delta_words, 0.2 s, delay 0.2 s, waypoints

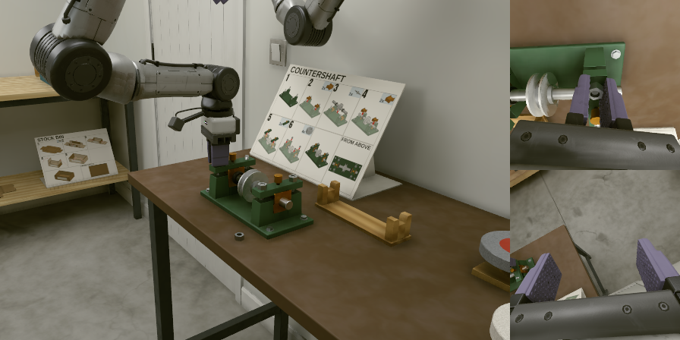R -109 -17 1451, -73 64 -21, -27 1 96, 94. L -78 334 985, 0 100 0, -38 0 93, 16. Base. Camera 437, 1 34 94, 100 -2 0

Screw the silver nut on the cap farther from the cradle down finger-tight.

R right 0 L left 1 cw 53 close 16 B500500500
